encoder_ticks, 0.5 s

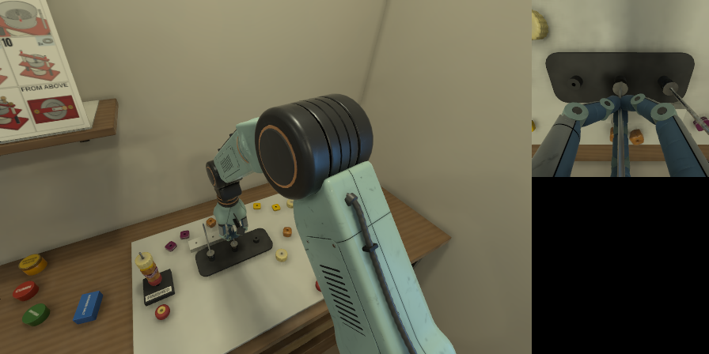R joints -7 29 98 -1 46 -53, 507 65 106, 1 0 -100, 49 87 1, 0, tips 0 -8 146, 7 4 146, -6 4 146. Torso joints 309. Base. Camera 44 172 695, 71 -35 -61, -44 -90 0
1966,2382,3167,2040,2575,1448,0,0,-8,146,7,4,146,-6,4,146,309,0,0,2048

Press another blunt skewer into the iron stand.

1967,2377,3163,2040,2590,1447,0,0,0,143,-5,-3,140,3,-2,140,309,0,0,2048
